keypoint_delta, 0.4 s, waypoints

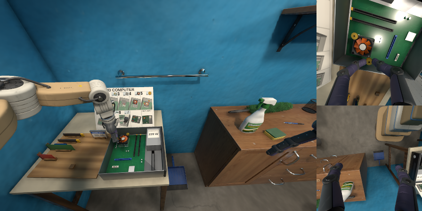R 393 282 149, 0 100 0, -99 0 11, 126, tips 0 -74 146, 0 74 147. L -237 509 363, 0 100 -1, 33 -1 -94, 11, tips 0 13 146, 0 -14 146. Base. Camera 1391, 0 61 80, 100 0 0

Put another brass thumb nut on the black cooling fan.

R500500500500501500500501500i500500500 L500510500496500512503499492t500491496i500514494 B500500500
